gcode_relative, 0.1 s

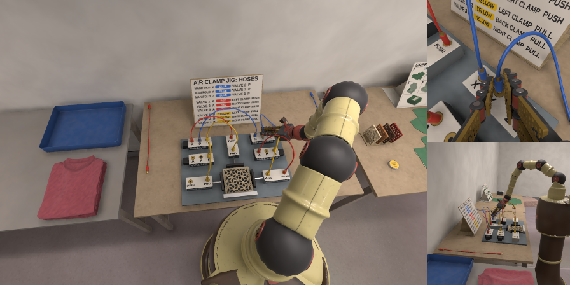R 604 -308 91, 61 43 -67, 57 -82 -1, 15. Base. Camera 42 170 1109, 49 -15 -86, -29 -96 0

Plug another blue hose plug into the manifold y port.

G91 G1 X-0.1 Y0.1 Z-2.9 A0.0 B0.0 C0.0 S0.0
